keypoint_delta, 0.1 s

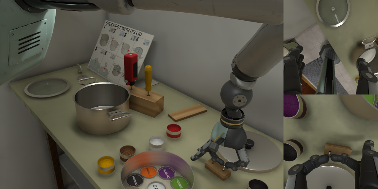R 239 550 591, 1 100 -2, -78 2 63, 2, tips 0 -13 129, 23 86 142, 0 7 131, -23 87 141. L -430 295 972, -1 100 0, 100 1 8, 126, tips 0 76 145, 23 -74 147, 0 -74 147, -23 -74 147. Base. Camera 588, 0 47 88, 100 0 0

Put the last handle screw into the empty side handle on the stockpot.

R494466504496501503502500496t500505496i500504498m500492496r500502499 L500500500500500500500500500 B500500500
